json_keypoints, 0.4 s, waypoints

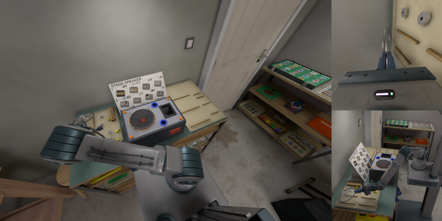R 617 457 950, 94 21 -29, -28 -6 -96, 4. Base. Camera -7 118 1598, 58 -27 -77, -42 -91 0
{"arm": {"points": [504.4, 432.2, 984.1, 620.0, 457.8, 961.0, 613.4, 456.3, 938.3]}, "base": [0.0, 0.0, 0.000]}

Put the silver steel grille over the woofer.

{"arm": {"points": [450.6, 378.0, 1083.5, 565.0, 354.2, 1053.5, 556.8, 355.9, 1030.9]}, "base": [0.0, 0.0, 0.001]}
